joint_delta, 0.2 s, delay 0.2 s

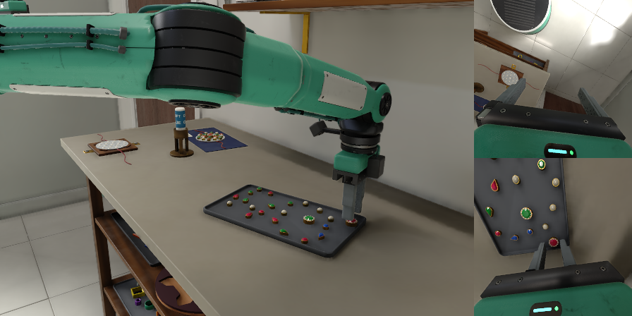R joints 94 67 -110 66 -82 75 -98, 606 -641 836, -1 0 -100, 99 11 -1, 30. L joints 151 72 -128 119 114 -100 44, 427 390 1112, 0 0 -100, 0 100 0, 110. Torso joints 574. Base. Camera -57 -948 1174, 70 64 -32, 67 -74 0

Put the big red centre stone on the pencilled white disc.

R481493500488504483495500 B500500500
